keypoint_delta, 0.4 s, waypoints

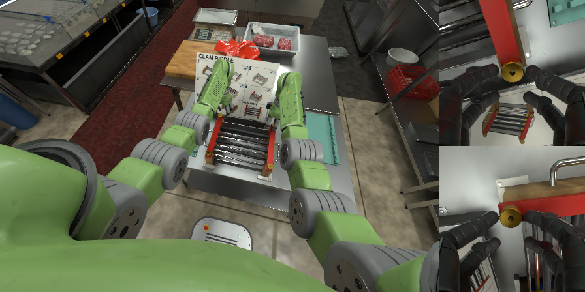R 267 666 514, 0 100 0, -34 0 -94, 29, tips 18 -23 147, 18 23 146, -18 23 147, -18 -23 147. L 14 666 593, 0 100 0, -86 0 52, 30, tips 18 23 146, 18 -23 147, -18 -23 147, -18 23 146. Base. Head 13 60. Camera 789, 0 87 50, 100 0 0

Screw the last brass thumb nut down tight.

R501500485458501494543501503t500500500i500500500m500500500r500500500 L484500502496500456505500542t500500500i500500500m500500499r500500500 B500500500 E499499
